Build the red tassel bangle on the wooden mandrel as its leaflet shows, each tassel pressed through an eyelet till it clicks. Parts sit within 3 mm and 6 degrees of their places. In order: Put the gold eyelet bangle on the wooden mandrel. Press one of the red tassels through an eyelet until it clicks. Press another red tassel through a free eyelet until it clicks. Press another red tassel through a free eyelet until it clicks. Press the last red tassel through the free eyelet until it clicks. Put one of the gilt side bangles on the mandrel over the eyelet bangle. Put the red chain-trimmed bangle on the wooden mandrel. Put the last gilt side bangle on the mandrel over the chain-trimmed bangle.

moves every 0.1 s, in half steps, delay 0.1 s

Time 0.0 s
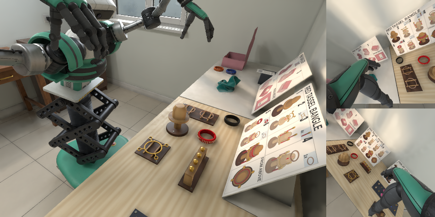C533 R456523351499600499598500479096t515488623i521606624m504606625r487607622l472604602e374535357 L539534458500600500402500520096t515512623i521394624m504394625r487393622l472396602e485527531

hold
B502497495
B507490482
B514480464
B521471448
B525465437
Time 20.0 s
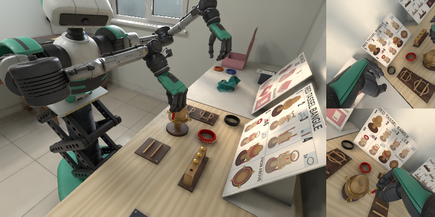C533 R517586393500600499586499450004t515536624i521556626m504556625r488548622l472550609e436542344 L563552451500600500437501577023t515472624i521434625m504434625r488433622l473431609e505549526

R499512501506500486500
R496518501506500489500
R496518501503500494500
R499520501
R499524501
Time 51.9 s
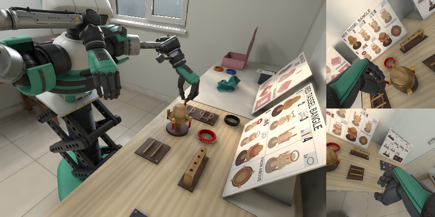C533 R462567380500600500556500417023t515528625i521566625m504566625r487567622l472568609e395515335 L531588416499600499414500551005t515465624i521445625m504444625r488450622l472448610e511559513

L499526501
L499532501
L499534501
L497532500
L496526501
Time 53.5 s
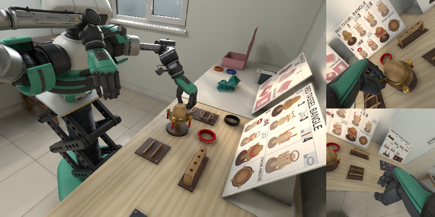C533 R462567380500600500556500417023t515528625i521566625m504566625r487567622l472568609e395515335 L530600417500600498414501551005t515464624i521445625m504444625r488450622l472448610e509563516

L501526504
L501524504
Lt501487496i499507497m501504498
L503512503
L501504501
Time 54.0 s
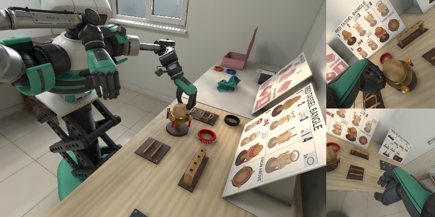C533 R462567380500600500556500417023t515528625i521566625m504566625r487567622l472568609e395515335 L530601417500600497414501551004t515464624i522446625m504445625r488450622l472448610e509564516

L499496499
L497492497
L499492496
Lt501492497i499505498m500504498
hold
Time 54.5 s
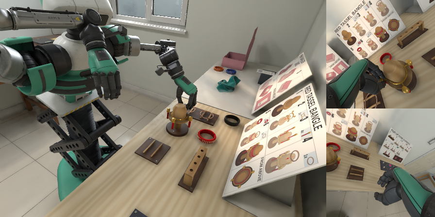C533 R462567380500600500556500417023t515528625i521566625m504566625r487567622l472568609e395515335 L530600416499600498414500551004t515463624i521445625m504444626r488450622l472448610e510564515

L499498501
hold
Lt500496499i500503499m500502499
L500498500t500500501i501500500m500500501
L500496500t500501500i500499500m500499500r500499500l500499500
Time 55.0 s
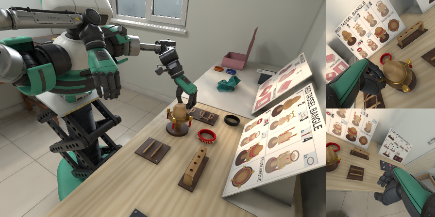C533 R462567380500600500556500417023t515528625i521566625m504566625r487567622l472568609e395515335 L530599416499600498414500551005t516464624i521445625m504444625r488450622l472448610e510563515

Lt500501500i500498500m500498500r500498500l500498500
L500490500t500502499i499498499m500497499r500497500l500497500
L500480500t500503500i500497500m500497500r500496500l500496500e503486497
L514474506500498500500t500508500i500490500m500491500r500489500l500490500
L540480519500492500500t500513500i500485500m500486500r500478500l500484500
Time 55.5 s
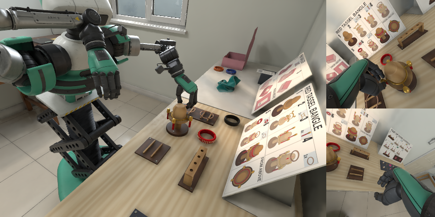C533 R462567380500600500556500417023t515528625i521566625m504566625r487567622l472568609e395515335 L530597416499600498414500551011t516467624i521442625m504440625r488447622l472445609e510562514

L565492530501488501500t500517500i500482500m500485500r500477500l500480500
L584512540503484500500t499518500i500482500m500483500l501480500
L590528540501482499500t500519500i500483500m500482500r500483500l501482500
L587534540501482499500t500516500i500485500m501483500r500483500l501485498
L577536536501484499500r500486500
